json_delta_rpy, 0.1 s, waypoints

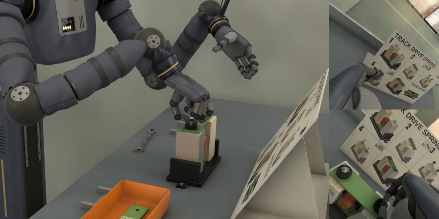R 570 -107 145, 0 0 -100, 95 32 0, 3, tips 18 33 107, 18 57 107, 7 45 63, -10 43 55, -22 42 51. L 577 125 265, 27 -91 -33, -81 -40 44, 96, tips 15 12 123, 21 -106 124, 4 -106 125, -13 -107 122, -28 -104 102. Base. Camera 1103 -1195 585, -46 83 -32, 87 50 3

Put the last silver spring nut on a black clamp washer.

{"right": {"position": {"x": -2.2, "y": 1.2, "z": -0.1}, "rotation": {"roll": 0.3, "pitch": -0.3, "yaw": -0.2}, "grip": 0.00, "thumb": {"thumb_x": -0.3, "thumb_y": 5.7, "thumb_z": -2.8}, "index": {"index_x": 1.0, "index_y": -2.9, "index_z": -1.3}, "middle": {"middle_x": 0.0, "middle_y": -0.7, "middle_z": 0.0}, "ring": {"ring_x": -0.1, "ring_y": 0.3, "ring_z": -0.2}, "little": {"little_x": 0.4, "little_y": 0.0, "little_z": 0.0}}, "left": {"position": {"x": 0.3, "y": -0.9, "z": -0.2}}, "base": {"forward": 0.0, "left": 0.0, "turn_left": 0.1}}
